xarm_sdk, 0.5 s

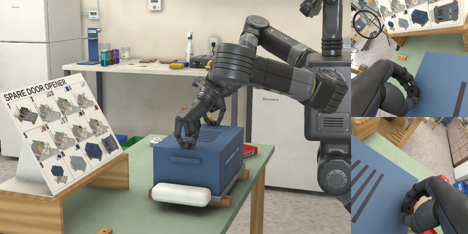R 397 -80 200, 0 0 -100, 98 -17 0, 19, tips 17 30 124, 23 63 125, 6 64 125, -10 43 56, -22 42 51. L 421 219 201, 0 0 -100, -70 -72 0, 18, tips 14 -29 124, 25 -63 126, 6 -61 125, -10 -42 56, -22 -42 51. Base. Camera 60 1720 630, 25 -94 -22, -97 -26 0
right.set_servo_cartesian([396.9, -80.1, 200.4, -179.8, 0.1, 79.9])
right.set_gripper_position(168)
right.move_thumb(17.0, 29.9, 123.9)
right.move_index(23.4, 63.3, 124.8)
right.move_middle(6.2, 64.4, 125.0)
right.move_ring(-10.4, 43.1, 55.6)
right.move_little(-22.1, 42.2, 50.9)
left.set_servo_cartesian([420.6, 219.4, 201.5, 179.8, 0.2, -44.0])
left.set_gripper_position(160)
left.move_thumb(14.0, -28.8, 124.1)
left.move_index(24.5, -63.0, 125.9)
left.move_middle(6.4, -60.7, 124.8)
left.move_ring(-9.8, -42.2, 56.1)
left.move_little(-22.0, -41.6, 50.9)
base.move(0.0, 0.0, 0.0)

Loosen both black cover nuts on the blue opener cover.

right.set_servo_cartesian([396.8, -80.7, 200.2, -180.1, -0.1, 82.2])
right.set_gripper_position(245)
right.move_thumb(16.7, 24.2, 124.3)
right.move_index(23.6, 68.7, 125.0)
right.move_middle(6.1, 69.9, 125.1)
right.move_ring(-10.2, 42.6, 55.8)
right.move_little(-21.7, 42.1, 50.9)
left.set_servo_cartesian([422.0, 218.1, 200.4, 180.0, -0.1, -41.7])
left.set_gripper_position(247)
left.move_thumb(15.3, -22.1, 124.3)
left.move_index(24.7, -70.2, 125.9)
left.move_middle(6.3, -67.9, 124.9)
left.move_ring(-9.9, -42.0, 56.4)
left.move_little(-21.6, -41.6, 50.7)
base.move(0.1, -0.2, -0.1)
